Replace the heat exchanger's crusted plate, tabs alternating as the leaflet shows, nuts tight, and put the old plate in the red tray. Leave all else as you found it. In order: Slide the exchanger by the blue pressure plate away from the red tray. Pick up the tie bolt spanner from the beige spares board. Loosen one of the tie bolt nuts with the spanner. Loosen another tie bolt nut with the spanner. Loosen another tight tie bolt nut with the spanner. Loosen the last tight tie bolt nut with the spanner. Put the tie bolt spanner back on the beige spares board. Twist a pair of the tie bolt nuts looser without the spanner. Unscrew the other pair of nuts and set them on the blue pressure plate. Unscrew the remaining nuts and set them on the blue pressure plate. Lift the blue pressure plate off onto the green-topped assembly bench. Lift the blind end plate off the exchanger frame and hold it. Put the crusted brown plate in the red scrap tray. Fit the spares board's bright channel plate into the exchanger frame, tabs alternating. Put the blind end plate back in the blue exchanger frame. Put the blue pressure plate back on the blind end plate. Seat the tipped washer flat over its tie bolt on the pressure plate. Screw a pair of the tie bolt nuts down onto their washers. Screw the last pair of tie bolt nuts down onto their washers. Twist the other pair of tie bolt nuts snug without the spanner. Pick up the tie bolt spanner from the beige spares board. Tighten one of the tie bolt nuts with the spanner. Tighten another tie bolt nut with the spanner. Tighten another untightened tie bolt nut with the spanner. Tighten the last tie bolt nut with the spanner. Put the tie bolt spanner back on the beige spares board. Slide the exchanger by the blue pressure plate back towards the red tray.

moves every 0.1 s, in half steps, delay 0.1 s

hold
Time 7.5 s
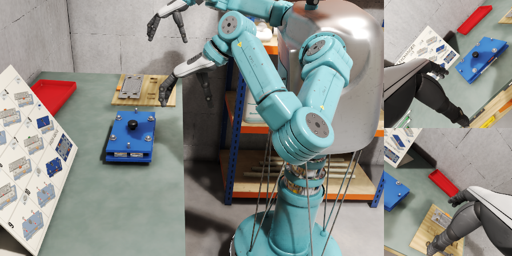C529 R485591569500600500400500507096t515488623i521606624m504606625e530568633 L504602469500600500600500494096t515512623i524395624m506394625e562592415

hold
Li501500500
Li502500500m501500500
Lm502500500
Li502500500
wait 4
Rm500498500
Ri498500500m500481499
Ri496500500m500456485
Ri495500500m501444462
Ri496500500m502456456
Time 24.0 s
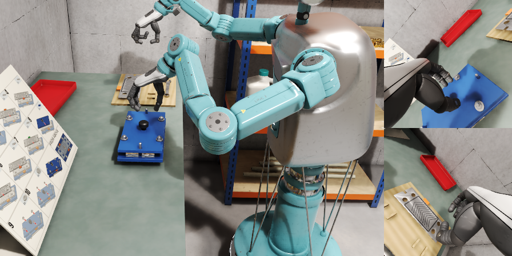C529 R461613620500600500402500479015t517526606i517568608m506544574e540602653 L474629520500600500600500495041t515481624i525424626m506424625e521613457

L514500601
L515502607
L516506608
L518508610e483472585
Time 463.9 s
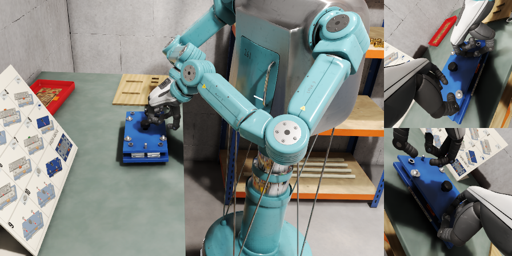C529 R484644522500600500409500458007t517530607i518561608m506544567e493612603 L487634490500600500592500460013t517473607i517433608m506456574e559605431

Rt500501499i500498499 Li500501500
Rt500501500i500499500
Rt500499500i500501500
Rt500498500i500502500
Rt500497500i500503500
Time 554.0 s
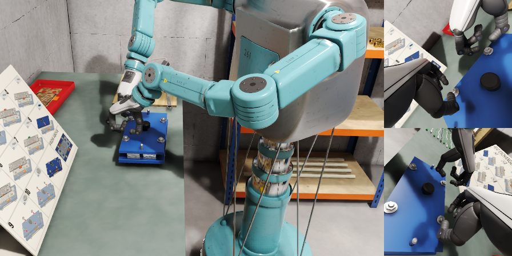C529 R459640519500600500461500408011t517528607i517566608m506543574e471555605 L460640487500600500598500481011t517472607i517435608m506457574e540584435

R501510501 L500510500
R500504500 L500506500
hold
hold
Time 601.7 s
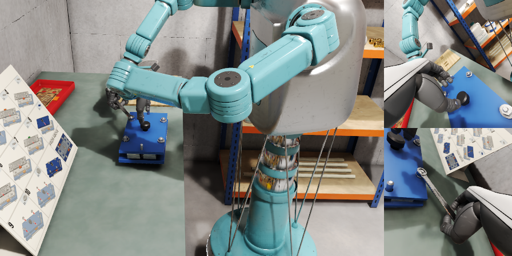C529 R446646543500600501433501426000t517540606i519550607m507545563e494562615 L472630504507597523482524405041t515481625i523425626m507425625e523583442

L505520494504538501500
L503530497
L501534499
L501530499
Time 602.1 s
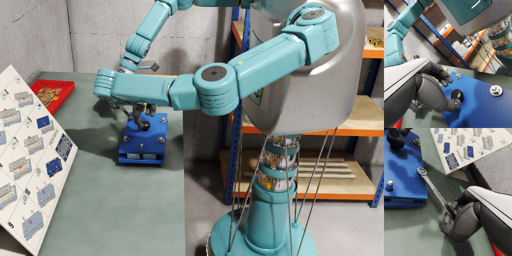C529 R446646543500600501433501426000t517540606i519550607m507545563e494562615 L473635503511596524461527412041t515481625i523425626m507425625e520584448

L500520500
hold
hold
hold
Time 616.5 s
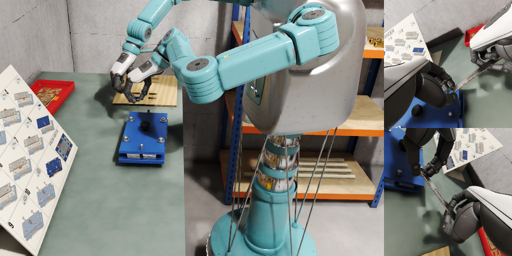C529 R446637558501600501444501417000t518541606i521551608m507545562e498558629 L463630535487598516582501558014t515467624i523439625m506439625e512587472

R476500499500460500500 L504500525500462500500t500494498i500501500m500505498
R480500498500460500500 L504500525500462500500t500495499m500504498
R481500496500460500500 L506500525500462500500t500496499e496494565
R483500495499460501500 L505500527499462501500i500501500e495482564
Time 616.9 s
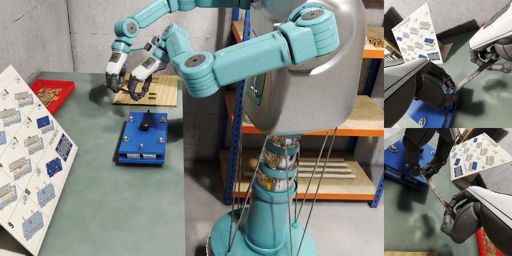C529 R442637557501600501469501405000t518541606i521551608m507545562e497568626 L464630540484598512563501578014t515468624i523438625m507439625e511588485

R484500493499460501500 L504500525499462501500t500497499i500499500m500503499e496478565
R487502491501460501500 L504500525500462500500e501482566
R488502489501462501500 L505500527500462500500e502478565
R493500490500470500500 L505500521500470500500i500501500e502478551
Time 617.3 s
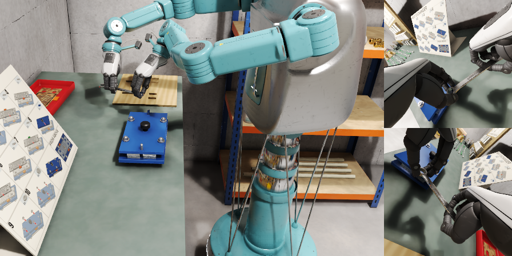C529 R439637556500600501496501400000t518541606i521550608m507545562e495573614 L465630546480598507539502592015t515468624i523438625m507438625e511583499

R497500497500484500500 L502500510500484500500t500494499m499504499
Li500502499m499504498
hold
Li500501500
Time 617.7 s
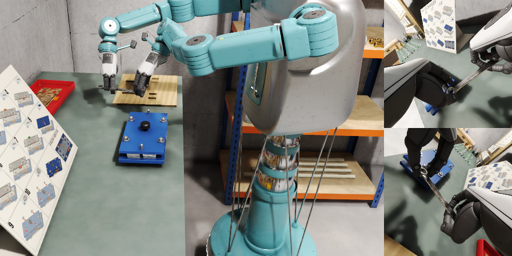C529 R438637555500600500503500400000t518541606i521551608m507545562e495573611 L465630547480598505532502595014t515468624i523439624m506439625e511582502

R500500500 Lt500496499m500504499 B500500501
B503501509
Lt500497499m500503499 B507504524
Lt500498499i500499500 B512507541
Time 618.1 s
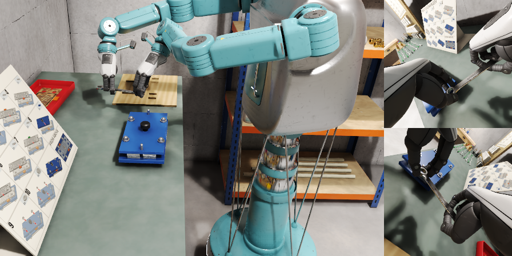C529 R437637550500600500506500400000t518541606i521550608m507545562e492573607 L464630542480598504529502596014t515468624i524439625m506439625e512582499

B516510555
L500500497t500498500m500502499 B519511563
Lt501497499 B520512566
Lt501494499i500502500m500503499 B520512565
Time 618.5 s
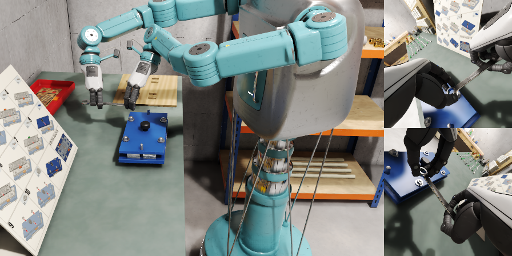C529 R432638516500600501524501403000t518541606i521550608m507545562e475573582 L460630513479598501512502599016t515469624i524438625m506439625e514582480

B517511558
Lt500495499m500504499 B514508547
Lt500496499 B509505532
Lt500498500i500499500m500503499 B504502515
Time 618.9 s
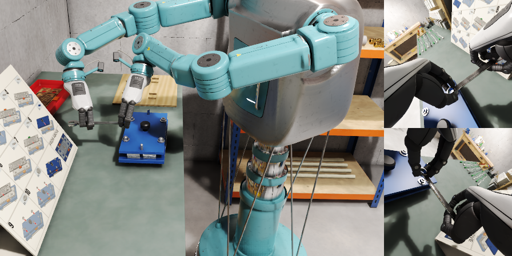C529 R432638488500600501538501408000t518541606i521551608m507545562e465573560 L460630490479598498497501600014t516468624i524438625m506438626e519582464

Lt500499500
Lm500502499
hold
Lt500499499
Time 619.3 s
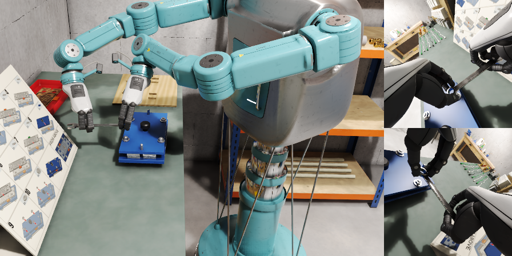C529 R432637488500600501538501408000t518541606i521550608m507545562e465573560 L460630490479598498497502600016t515469625i524438625m506439626e519582464

hold
hold
Lt500497500
Lt500494499i500501499m500503499
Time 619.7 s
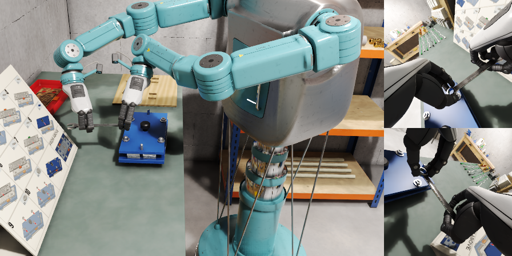C529 R432638488500600501539501408000t518541606i521550608m507545562e465573560 L460630489479598498496502600016t515469624i524438625m506439625e519582464

Lt500492498i500502499
Lt500494499
R501502499 L501504499500500503500t500496499
R505508494 L505516494499502507500e504506484
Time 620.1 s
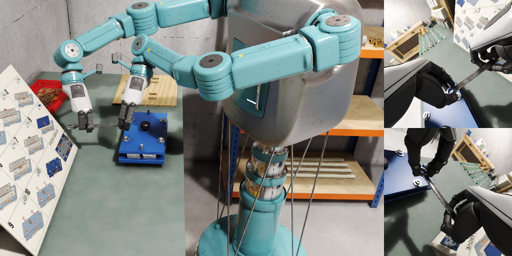C529 R432638488500600501538501408000t518541606i521550608m507545562e465573560 L460631489479598498497502600014t515468624i524438625m507438626e519582464

R508514491499500499500 L508528491498502511500t500497499i500500501e506512481
R505514494 L505530494498500511500t500498500m500503499
R500512497 L501526499499500510500i500499500
R499512501 L500520500499500507500t500499500m500502499
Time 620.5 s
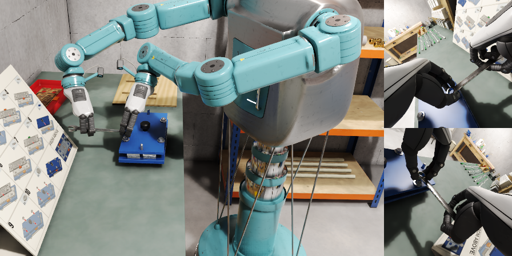C529 R433640486501600500538500408000t518541606i521550608m507545562e466575558 L461636488471596496497503600015t515469625i524438625m507439626e521585461

R500510500 L500512500499500504500
R500504500 L500506500
Rt501504498i499495497
Rt501502499i499497498
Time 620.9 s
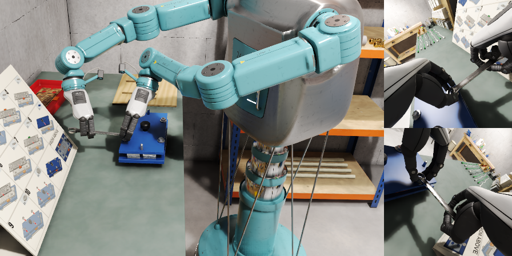C529 R433642487501600500539500408000t517541606i521551608m507545562e466576558 L461638488470595496497503600016t515469625i524438625m507439625e521586461

Rm500500501
Rm500500502 Lm500501500
Rt500503499
Rt500504498i500495497m500500501 L500498500
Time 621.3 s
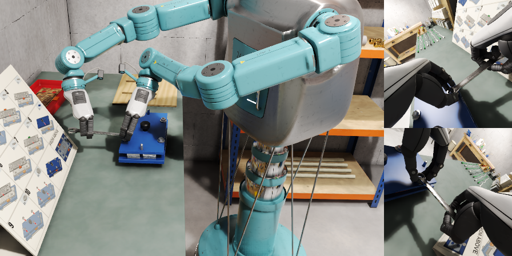C529 R433642487501600500538500408000t518541606i520551608m507545564e466576558 L461638488470595496497503600016t515469625i524438625m507438626e521586461

Rt501505498m500500499
Rt501506497i501494496
Ri501493496
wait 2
R500498500500502500500 L501502499502502504500
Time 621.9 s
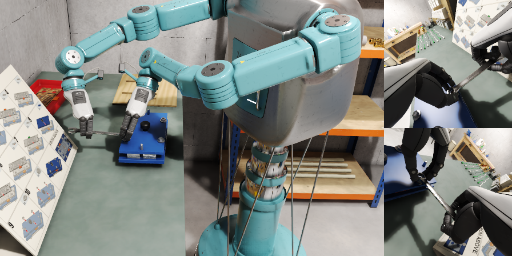C529 R433642487500600500538500408000t517541606i519551608m507545563e466576558 L461638488470595496497503600016t515469625i524438625m507438626e521586461

R501496501 L503502497502504507500
R501496501499502501500 L503504497502502507500
L501506499500500506500
R497500497500496500500t501507497 L497504500499496504500
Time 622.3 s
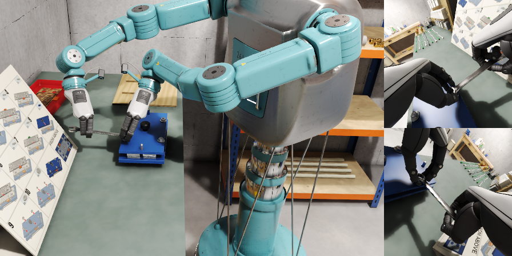C529 R433641487500600499537500407000t517541606i519551608m507545563e466575560 L461638488465594497498502600016t515469625i524438625m507438626e522587459

R496502493 L496502499499494501500
R496504502500502500500i501493495 L496502499501502499500
R496504510500510500500 L497502500501510496500
R496510504500504500500 L497500500501504490500
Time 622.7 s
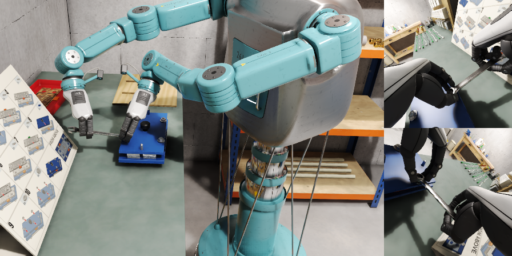C529 R432642487500600500536500407000t517541606i524550608m507545563e466576559 L461639488466594498500502600016t515469625i524438625m507438626e522587459

R498516493500494500500t501505497i497496497m500501498 L497500500501494484500
R501520493500496500500t501504498i496498498 L497502500502496483500
R502518504500504500500t501502499i496499499m499500500 L497502500501504484500
R502512507500504500500t502503498i499497497m500499502 L497502500500504489500
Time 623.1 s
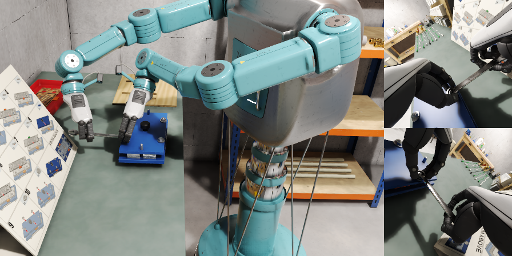C529 R432645487500600500537500407000t517541606i520551608m507546562e467578557 L460639488476597498499501600016t515469625i524438625m507438626e521586462

R501508501500500500500t501504498i500495497m500499502 L500502500500500494500
Rt501505497i501494496 L500502500500498497500
R501502499500498500500t501506497
Ri502493496m500500499
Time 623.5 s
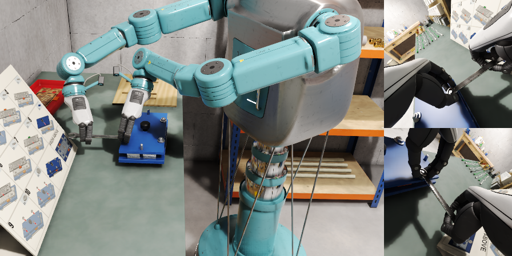C529 R432646487500600500537500407000t517541606i519551608m507545563e468579557 L460639488480598498499502600016t515469625i524438625m507438626e521586464

R500500500t501505498i501494497m500501498
Rt501501500i500498499m500501499
Ri498499499m500500502
Rt501500499i500499498m500499504 Lt500499500m500501500
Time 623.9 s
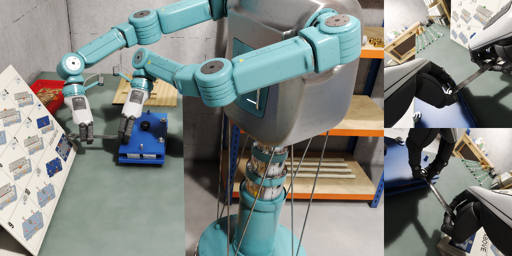C529 R432646487500600500537500407000t517541606i520551608m507545562e468579556 L460639488479598498499502600016t515469625i524438625m507438626e521586464

Ri500499498m500499504 L500500500t501500500m500501500
Rm500499503 Lt500501500i500499500m500499500
Lt500502500i500498500m500498500
Rm500500502 Lt500503500i500497500m500497500
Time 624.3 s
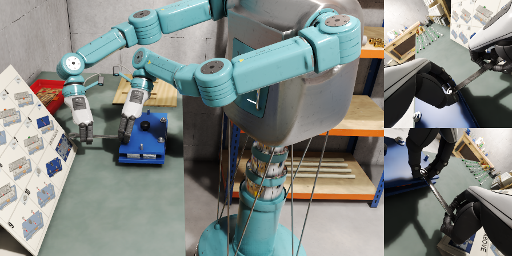C529 R432646487500600500537500407000t517540606i520552607m507544567e468579556 L460639488480598498499502600018t515470625i524437625m507437626e521586463

Rm500500501 Lt500503500i500496500m500496500
Lt500508500i500491501m500489500
Lt500509500i500490501m500488500
Li500494501m500492500
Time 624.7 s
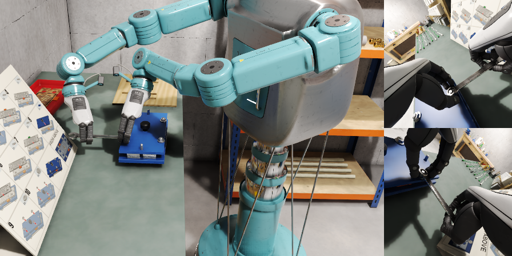C529 R432646487500600500537500407000t517540606i520552607m507544568e468579556 L460639488479598498499502600034t515477625i524429626m507428626e521586463

Li500497500
hold
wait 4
L500498500
L500490500
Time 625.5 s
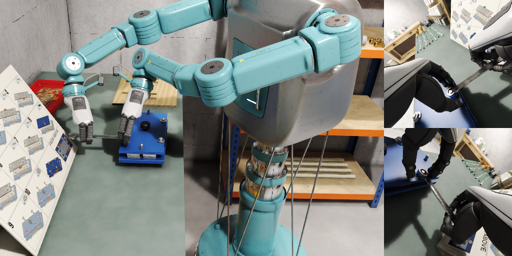C529 R432646487500600500537500407000t517540606i520552607m507544568e468579556 L460639488479598498499502600040t515481625i524426626m507425626e521586463

L500480500
L501468501500512500500
L504458504497536497500e497472456
L507462507494558497500e501468441
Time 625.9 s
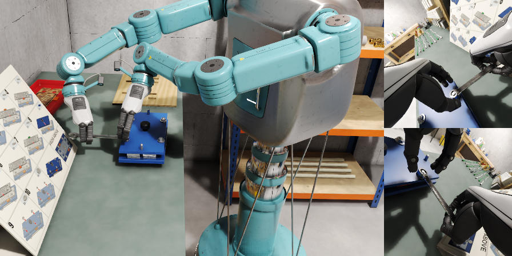C529 R432646487500600499537499407000t517540606i520552607m507544568e468579556 L461633488480598500510502599040t515481625i524426626m507425626e520582459

L509476508494568497500e507472438
L510490510494572497500e512478437
L512496511491576497500e516478436
L512498514490582499500e521476434
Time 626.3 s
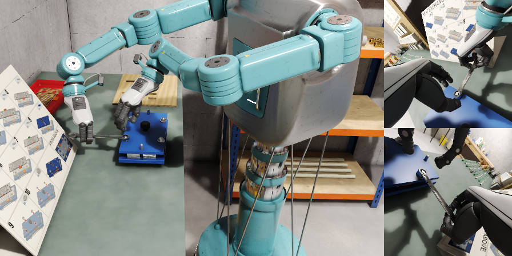C529 R432646487500600500537500407000t517540606i520552607m507544568e468579556 L463630490482598504558507581040t515481625i524426626m507425626e522577446

L512496514492586500500e525474433
L512496514493586502500e529474431
L512498514494588503500e533474432
L513500515493590504500e535474437
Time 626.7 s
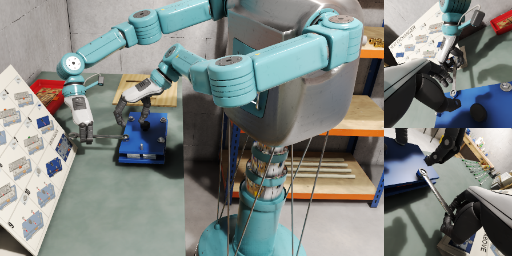C529 R432646487500600500537500407000t517540606i520552607m507544568e468579556 L465629494485599508594512532040t515481625i524426626m507425626e528572433

L515498514495592506500e536470441
Ri500498499 L513500515496592507500e531466452
L512500514496590507500e522456468
L510500512499584507500e507442487
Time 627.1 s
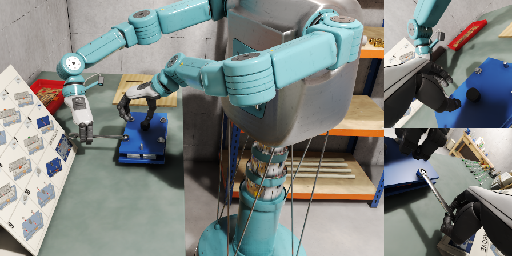C529 R432646487500600500537500407000t517540606i520552607m507544568e468579557 L469630497487598512593516467040t515481625i524426626m507425626e534564423

L509500511500574506500e492422509
L509502514502566504500e472392545
L503500511502558507500e453366596
L497496506503550508500
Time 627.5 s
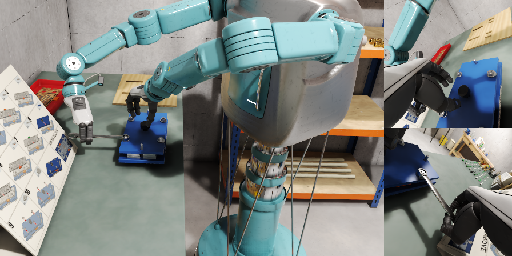C529 R432647487500600500537500407000t517540606i520552607m507544568e467579557 L471630500490598518566520428040t515481625i524426626m507425626e529544432

L502494504503546506500e472432589
L507500507502550504500e480490547
L510504510502560504500e481524523
L510508510502568504500e481544518
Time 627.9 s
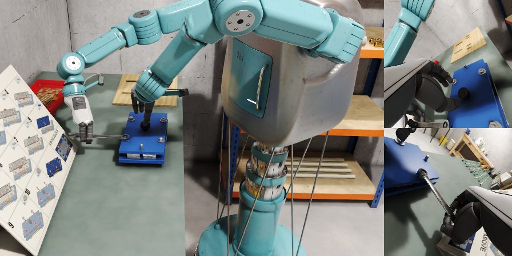C529 R433646487500600500537500407000t517540606i520551607m507544568e467579557 L472630501493597523534524409040t515481625i524426626m507425626e524538444

L510506510504568504500e482552513
L510512507503556503500e483560509
L506526503501530501500e490556499
L500534500e496546493
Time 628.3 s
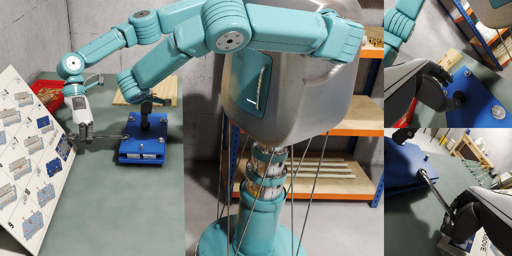C529 R432646487500600500537499407000t517540606i520551607m507544568e468579557 L473632503501597526498526403040t515481625i524426626m507425626e521549446

L500532500e498536493
L500524500e500526494
L501514501
hold
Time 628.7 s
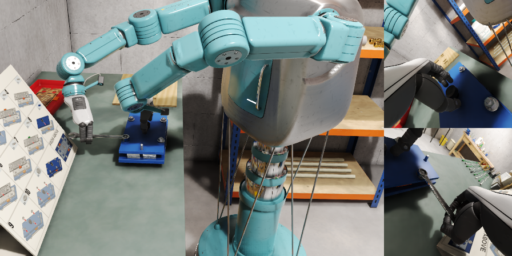C529 R433646487500600500537500407000t517540606i520551607m507544568e468579556 L474638503501597526498526403040t515481625i524426626m507425626e521555445

hold
hold
Lt500496500i500502500m500503500
Lt500493500i500506500m500506500
hold
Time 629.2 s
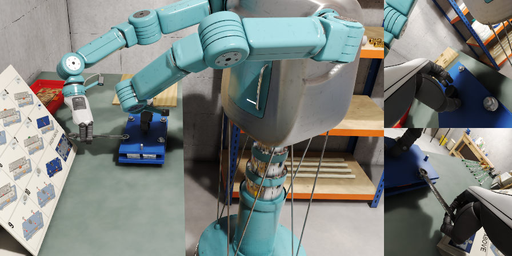C529 R432646487500600500537500407000t517540606i520551607m507544568e468579557 L474638503500597526498526403035t515478625i524428626m507428626e521555445

Lt500494500i500506500m500506500
Lt500494500i500506500m500506500
Lt500495500i500506500m500501500
Lt500500499i500506500
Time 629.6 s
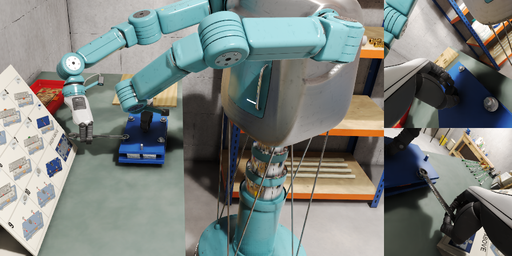C529 R432646487500600500537500407000t517540606i520551607m507544568e468579557 L474638503500597526498526403025t515473625i524434626m507431626e521555445

Lt501487496i499506498m499508497
Lt502474491i498512496m499515494
Lt503469489i497514495m499517493
L499500499t503471489
Le501510493
Lt503470488i498515495m499517493
